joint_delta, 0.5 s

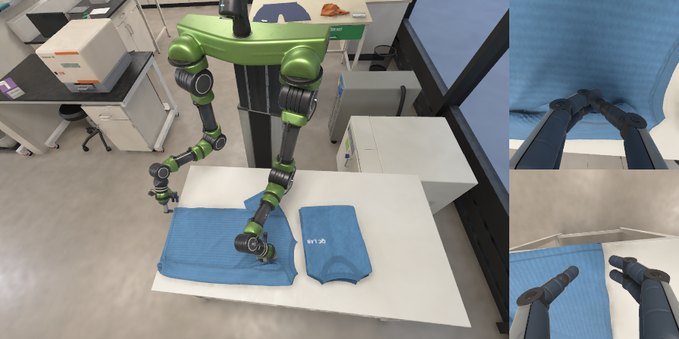R joints 21 -6 115 23 -76 146, 464 -324 883, 0 0 -100, -97 -24 0, 43, tips 0 -31 146, 12 29 147, -12 30 147. L joints -7 17 81 -39 -110 -79, 551 230 844, 0 0 -100, -25 97 0, 0, tips 0 3 144, 12 3 145, -12 -5 147. Torso joints 664. Base. Camera 775 346 1960, -50 -25 -83, -34 94 -8

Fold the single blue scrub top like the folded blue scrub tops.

Rt500500500i500500500m500500500 L480469546499476506501t500472480i500519487m500526485 B500500500
